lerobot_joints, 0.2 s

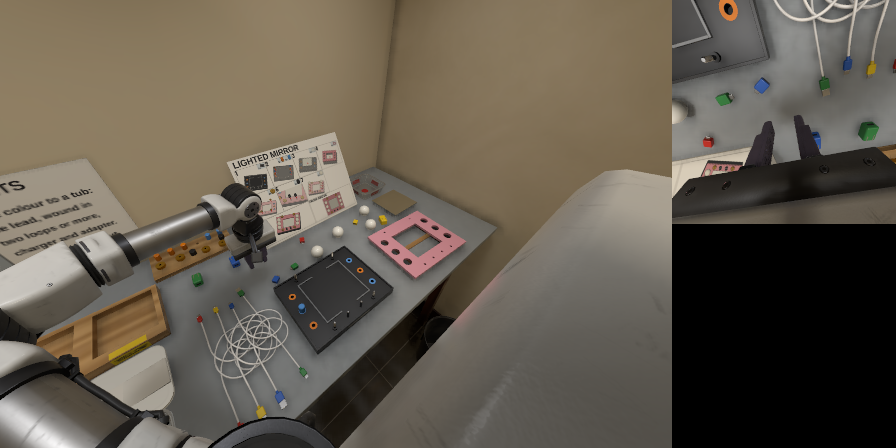R joints -38 104 93 112 87 79 105, 711 -142 72, 16 0 -99, -2 100 0, 29. Torso joints 573. Base. Head -38 40. Camera 237 -52 574, 60 -47 -65, -62 -79 0
{"j1.pos": -38.3, "j2.pos": 103.7, "j3.pos": 93.3, "j4.pos": 112.3, "j5.pos": 87.3, "j6.pos": 79.2, "j7.pos": 104.8, "grip.pos": 26, "t1.pos": 572.9, "forward.pos": 0.0, "left.pos": 0.0, "turn_left.pos": 0.0, "pan.pos": -38.1, "tilt.pos": 40.5}

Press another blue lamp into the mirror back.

{"j1.pos": -35.5, "j2.pos": 102.4, "j3.pos": 94.6, "j4.pos": 100.8, "j5.pos": 87.3, "j6.pos": 79.2, "j7.pos": 113.4, "grip.pos": 26, "t1.pos": 572.9, "forward.pos": -0.1, "left.pos": 0.0, "turn_left.pos": 0.0, "pan.pos": -38.1, "tilt.pos": 40.4}
